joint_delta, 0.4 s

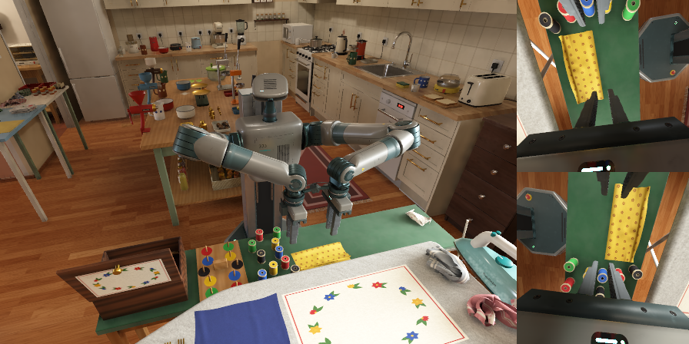R joints 124 21 -119 106 -63 69 -17, 555 -73 882, 0 -1 -100, 100 -2 0, 25. L joints 110 27 -101 106 107 -84 -14, 558 85 882, 0 -1 -100, -100 1 0, 26. Torso joints 523. Base. Camera 1236 -361 1633, -82 21 -54, 26 96 -3

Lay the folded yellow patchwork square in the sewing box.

R485481496492489483511500 L488516490508483508491500 B500500500
